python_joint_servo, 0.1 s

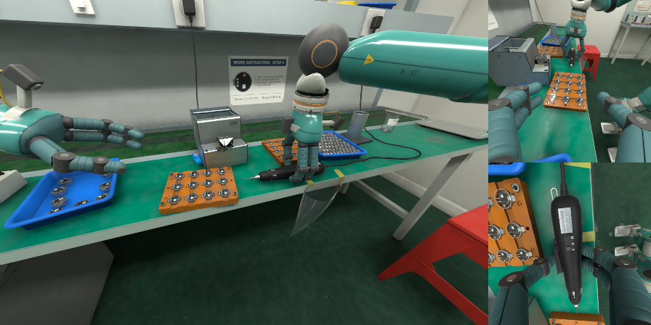R joints 55 60 -36 117 -121 95 63, 453 -244 20, 8 -1 -100, -99 11 -9, 36, tips 0 -29 146, 12 24 146, -12 25 147. L joints 60 65 -45 100 -49 49 -168, 476 86 112, -4 -91 -42, -100 4 1, 84, tips 0 51 145, 12 -49 146, -12 -50 146. Torso joints 376. Base. Head -18 31. Camera 179 -28 240, 81 -27 -52, -31 -95 0
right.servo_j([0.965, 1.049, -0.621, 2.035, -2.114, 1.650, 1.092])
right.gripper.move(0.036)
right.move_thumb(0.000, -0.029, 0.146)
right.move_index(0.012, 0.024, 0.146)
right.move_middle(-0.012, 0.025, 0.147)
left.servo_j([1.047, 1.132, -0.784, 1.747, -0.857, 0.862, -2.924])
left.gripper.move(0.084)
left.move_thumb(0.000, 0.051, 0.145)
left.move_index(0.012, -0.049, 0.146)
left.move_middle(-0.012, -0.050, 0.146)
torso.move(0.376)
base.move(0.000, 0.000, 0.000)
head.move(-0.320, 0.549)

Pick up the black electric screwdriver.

right.servo_j([0.964, 1.049, -0.621, 2.035, -2.115, 1.650, 1.092])
right.gripper.move(0.018)
right.move_thumb(0.000, -0.013, 0.140)
right.move_index(0.012, 0.014, 0.144)
right.move_middle(-0.012, 0.014, 0.143)
left.move_index(0.012, -0.049, 0.147)
head.move(-0.317, 0.549)
